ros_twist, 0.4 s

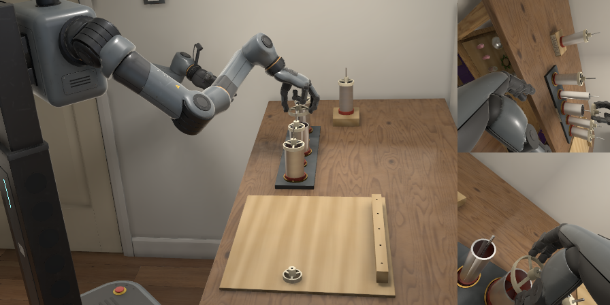R 646 -313 162, 3 0 -100, 68 -74 2, 58, tips 17 8 124, 27 81 125, 6 83 125, -13 42 57. L 632 95 137, -33 -94 3, -68 26 68, 96, tips 17 13 122, 29 -106 123, 6 -107 125, -18 -107 121. Base. Camera -513 -1656 821, 50 76 -41, 81 -58 -8

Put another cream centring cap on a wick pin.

right_twist: {linear: {x: -0.005, y: -0.001, z: -0.099}, angular: {x: 0.00, y: 0.00, z: -0.01}}
right_gripper: {position: 0.043}
right_thumb: {thumb_x: 0.000, thumb_y: 0.000, thumb_z: 0.000}
right_index: {index_x: 0.000, index_y: 0.000, index_z: 0.000}
right_middle: {middle_x: 0.000, middle_y: 0.000, middle_z: 0.000}
right_ring: {ring_x: 0.000, ring_y: 0.000, ring_z: 0.000}
left_twist: {linear: {x: 0.000, y: 0.000, z: 0.000}, angular: {x: 0.00, y: 0.00, z: 0.00}}
left_gripper: {position: 0.096}
left_thumb: {thumb_x: 0.000, thumb_y: 0.000, thumb_z: 0.000}
left_index: {index_x: 0.000, index_y: 0.000, index_z: 0.000}
left_middle: {middle_x: 0.000, middle_y: 0.000, middle_z: 0.000}
left_ring: {ring_x: 0.000, ring_y: 0.000, ring_z: 0.000}
cmd_vel: {linear: {x: 0.000, y: 0.000}, angular: {z: 0.000}}
